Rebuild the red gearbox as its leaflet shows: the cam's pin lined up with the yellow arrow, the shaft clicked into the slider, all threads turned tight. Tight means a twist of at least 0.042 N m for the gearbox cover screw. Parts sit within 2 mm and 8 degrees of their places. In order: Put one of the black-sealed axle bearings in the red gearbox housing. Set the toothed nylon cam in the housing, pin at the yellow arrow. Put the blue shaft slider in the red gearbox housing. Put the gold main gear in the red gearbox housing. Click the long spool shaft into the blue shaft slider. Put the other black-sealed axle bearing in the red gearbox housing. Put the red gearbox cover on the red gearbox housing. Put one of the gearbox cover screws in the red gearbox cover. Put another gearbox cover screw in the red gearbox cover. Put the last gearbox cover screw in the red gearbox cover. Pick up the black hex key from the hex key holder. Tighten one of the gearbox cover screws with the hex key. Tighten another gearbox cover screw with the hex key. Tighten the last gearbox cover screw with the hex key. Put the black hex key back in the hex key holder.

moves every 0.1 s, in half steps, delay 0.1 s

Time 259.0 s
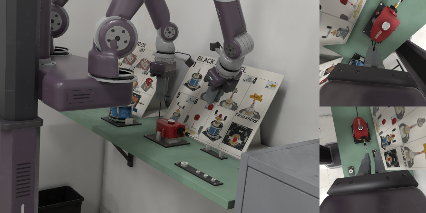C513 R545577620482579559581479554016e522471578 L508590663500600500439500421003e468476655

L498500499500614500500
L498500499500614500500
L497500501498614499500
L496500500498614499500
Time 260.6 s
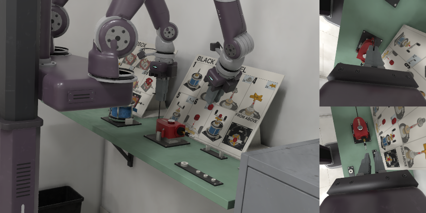C513 R545577620482579559581479554016e522471578 L508590663500600500575500567003e468477655

L498500499500614500500
L500502500500614500500
L498502499500614500500
L497500501498614499500
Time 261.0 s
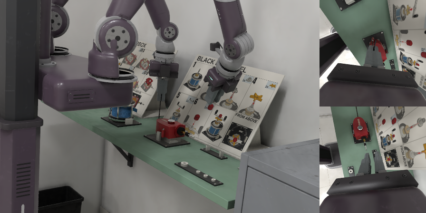C513 R545577620482579559581479554016e522471578 L508590663499600500600501490003e468477655

L497500501498614499500
L497500501498606499500
L496500498501568498500
L496500498501526498500
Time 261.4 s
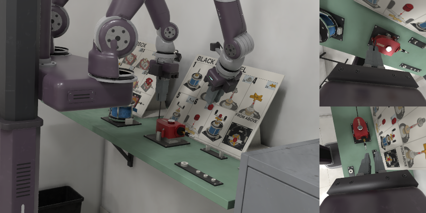C513 R545577620482579559581479554016e522471578 L508590663500600500565500424003e468477655

hold
hold
L499494502499482502500
L499490502499460502500
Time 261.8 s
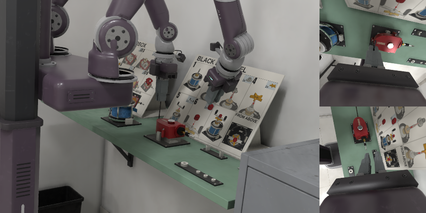C513 R545577620482579559581479554016e522471578 L508590663500600500561500421003e468476655

L497490501500426500500
L496494500501398498500
L497496501500384500500
L497498501500380500500
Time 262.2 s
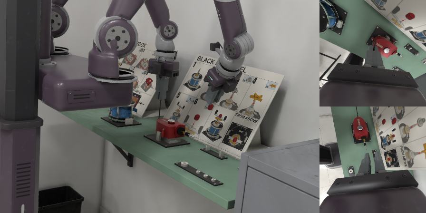C513 R545577620482579559581479554016e522471578 L508589663500600500595500469003e467476655

L498498499502380501500
L498498499502382501500
L497498501500380500500
L497500501500380500500
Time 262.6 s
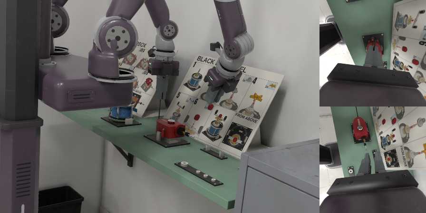C513 R545577620482579559581479554016e522471578 L508589663500600500585500552003e467475655

L496500498500380500500
L498498499500380500500
L497498501500380500500
L497498501500380500500
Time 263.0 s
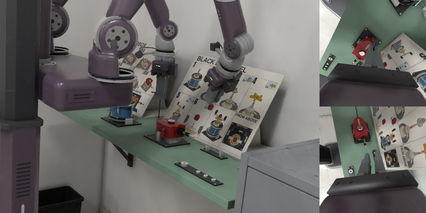C513 R545577620482579559581479554016e522471578 L508589663500600500515500599003e467476655

L498498499500380500500
L498498499500380500500
L498498499500380500500
L497500501500380500500
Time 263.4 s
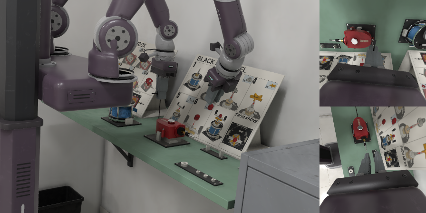C513 R545577620482579559581479554016e522471578 L508589663500600500434500575003e467476654

L497500501500380500500
L497498501500380500500
L498498499500380500500
L500498500502380501500
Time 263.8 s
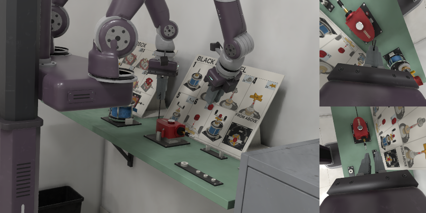C513 R545577620482579559581479554016e522471578 L508589663500600500400500497003e467476655

L500498500502380501500
L497498501500380500500
L496498500501380498500
L498500499503388499500
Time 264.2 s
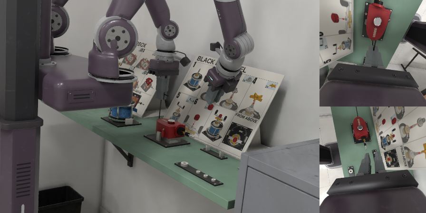C513 R545577620482579559581479554016e522471578 L508589663500600499438499422003e467476655

L500502500502428501500
L497504501500472500500
L497506501
L497506501
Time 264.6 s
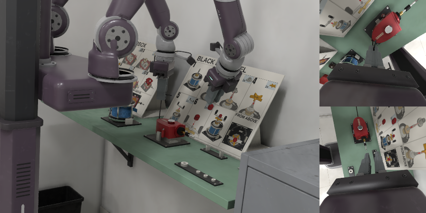C513 R545577620482579559581479554016e522471578 L508590663500600500476500403003e468476655

hold
hold
hold
L498500499500524500500
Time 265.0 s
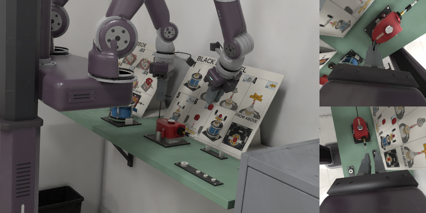C513 R545577620482579559581479554016e522471578 L508590663500600500476500403003e468477655

L498500499500566500500
L497500501498598499500
L497500501498608499500
L497502501498610499500
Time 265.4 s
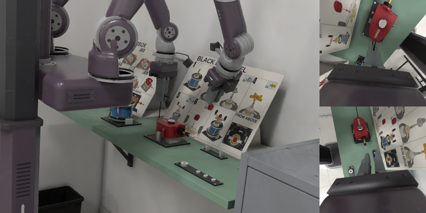C513 R545577620482579559581479554016e522471578 L508590663500600500425500434003e468477655

L498502499500610500500
L498500499500610500500
L498500499500610500500
L497500501498610499500
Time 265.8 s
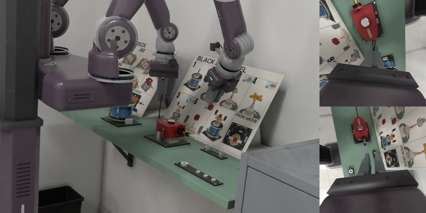C513 R545577620482579559581479554016e522471578 L508590663500600500400500508003e468477655

L497502501498610499500
L496502503498610499500
L497500501500610500500
L497500501501610498500
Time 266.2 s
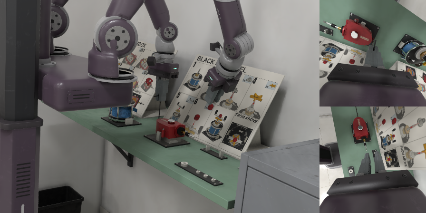C513 R545577620482579559581479554016e522471578 L508590663500600499436500577003e468477655

L497502501501610498500
L498500499500610500500
L497500501500610500500
L499500502498610499500
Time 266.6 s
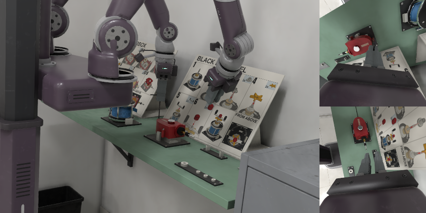C513 R545577620482579559581479554016e522471578 L508590663500600500501500600003e468477655

L499500502498610499500
L500500500500610500500
L498500499501610498500
L497502501499610497500
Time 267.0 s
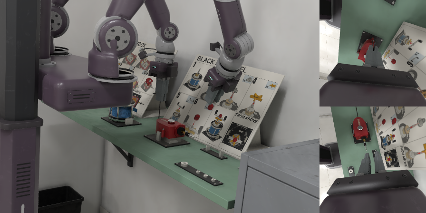C513 R545577620482579559581479554016e522471578 L508590663499600500573500569003e468477655

L497502501498610499500
L497500501498608499500
L498500499500610500500
L500500500500610500500
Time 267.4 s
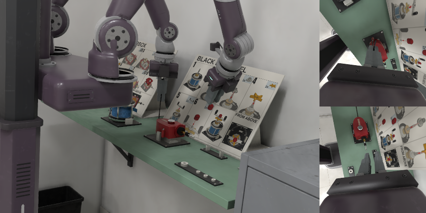C513 R545577620482579559581479554016e522471578 L508590663500600500599500486003e468477655

L500502500500610500500
L497500501499610497500
L497500501499610497500
L497500501498586499500
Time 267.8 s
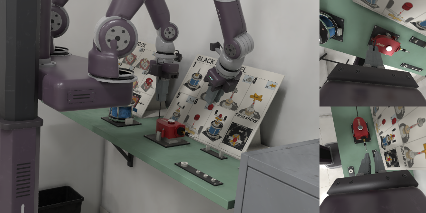C513 R545577620482579559581479554016e522471578 L508590663500600500559500419003e468477655

L498500499500544500500
hold
hold
hold
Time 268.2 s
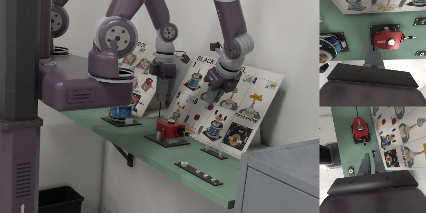C513 R545577620482579559581479554016e522471578 L508590663500600500542500409003e468477655

L497494501500482500500
L497490501500458500500
L497488501500426500500
L497490501500398500500
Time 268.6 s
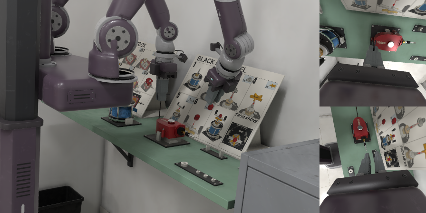C513 R545577620482579559581479554016e522471578 L508589663500600500566500425003e467476655

L497496501500382500500
L497498501500380500500
L498500499502380501500
L498500499502380501500
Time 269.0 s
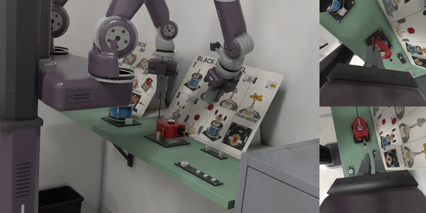C513 R545577620482579559581479554016e522471578 L508589663500600500600500502003e467476655

L497498501500380500500
L497498501500382500500
L496498500500380500500
L496500500500380500500
